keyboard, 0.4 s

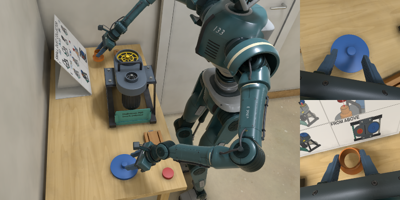R -243 984 1326, -64 75 -14, -21 0 98, 42. L -14 1004 614, -62 76 21, 31 -1 95, 55. Base. Camera 1084, 5 72 70, 100 -6 0

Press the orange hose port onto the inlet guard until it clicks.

R> d11 r76 s49 x10
